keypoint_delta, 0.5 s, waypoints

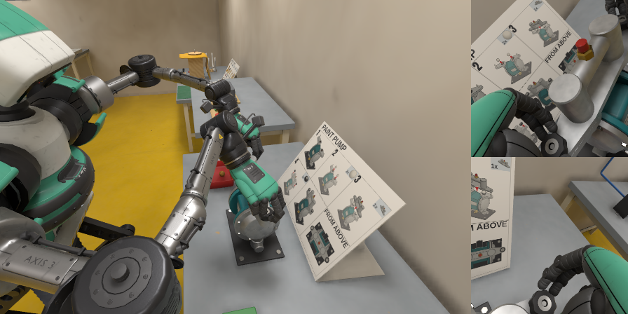R 64 413 413, 10 99 9, 69 0 -72, 28, tips 5 26 123, 26 69 126, 7 70 126, -9 41 59, -21 40 54. L 21 415 641, -6 99 -11, -91 -1 41, 29, tips 23 -26 124, 22 -71 125, 4 -69 125, -9 -40 58, -21 -39 53. Base. Camera 1386, -1 54 84, 100 2 0

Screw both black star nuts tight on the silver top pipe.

R495460490489500512511500488t509491501i498508499m499506499r499500507l500500503 L490460510488500506512500494t493508500i502496500m502492500r499500505l500499504 B500500500
